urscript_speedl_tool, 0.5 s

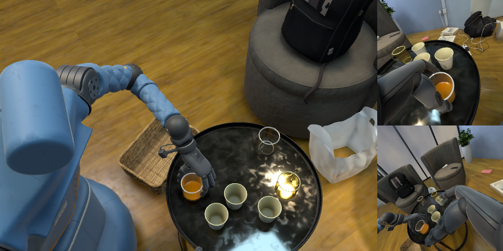R -76 885 231, -5 49 87, 99 11 -1, 96, tips 17 -13 122, 29 106 124, 6 107 125, -18 107 121. L -40 1134 522, -24 94 -24, -88 -11 46, 71, tips 17 -3 124, 27 -89 125, 6 -90 125, -16 -90 121. Camera 1623, -4 83 56, 100 5 0

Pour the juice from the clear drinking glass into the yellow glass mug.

speedl(in_tool([0.000, 0.000, 0.000, 0.00, 0.00, 0.00]), a=5) # right
rq_move(0) # right
set_thumb([0.000, 0.000, 0.000]) # right
set_index([0.000, 0.000, 0.000]) # right
set_middle([0.000, 0.000, 0.000]) # right
set_ring([0.000, 0.000, 0.000]) # right
speedl(in_tool([0.000, 0.000, 0.000, 0.00, 0.00, 0.00]), a=5) # left
rq_move(123) # left
set_thumb([0.002, -0.061, -0.005]) # left
set_index([-0.003, 0.031, -0.001]) # left
set_middle([0.000, 0.015, -0.001]) # left
set_ring([0.001, 0.010, 0.000]) # left
